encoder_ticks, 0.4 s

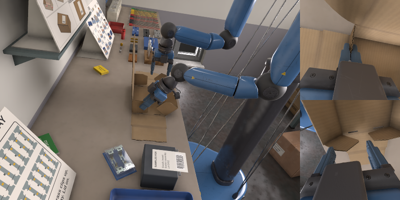R joints -9 -5 105 0 -100 -81, 398 -166 94, 0 0 -100, 100 -1 0, 76. L joints -27 -5 90 -17 -56 33, 487 69 50, 56 -1 -83, 0 -100 1, 7. Torso joints 798. Base. Camera 575 788 623, -13 -79 -59, -99 4 15
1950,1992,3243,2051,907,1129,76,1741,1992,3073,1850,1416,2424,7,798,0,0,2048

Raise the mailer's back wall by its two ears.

1961,2064,3163,2050,915,1118,76,1744,1999,3059,1857,1416,2417,0,798,0,0,2048
